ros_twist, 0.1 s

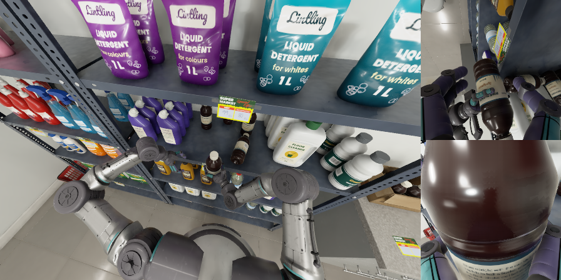R 352 85 93, 73 69 -4, 69 -73 0, 49, tips 0 -29 95, 8 31 96, -8 31 96. L 313 198 118, 28 -45 -85, 96 5 29, 46, tips 0 29 96, 8 -28 96, -8 -28 96. Camera 54 18 632, 62 14 -78, 23 -97 0

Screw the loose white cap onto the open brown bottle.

right_twist: {linear: {x: 0.158, y: 0.019, z: 0.060}, angular: {x: -0.04, y: -0.01, z: -0.22}}
right_gripper: {position: 0.034}
right_thumb: {thumb_x: 0.000, thumb_y: 0.000, thumb_z: 0.000}
right_index: {index_x: 0.000, index_y: 0.000, index_z: 0.000}
right_middle: {middle_x: 0.000, middle_y: 0.000, middle_z: 0.000}
left_twist: {linear: {x: 0.000, y: 0.103, z: 0.006}, angular: {x: -0.42, y: -0.18, z: 0.18}}
left_gripper: {position: 0.046}
left_thumb: {thumb_x: 0.000, thumb_y: 0.000, thumb_z: 0.000}
left_index: {index_x: 0.000, index_y: 0.000, index_z: 0.000}
left_middle: {middle_x: 0.000, middle_y: 0.000, middle_z: 0.000}
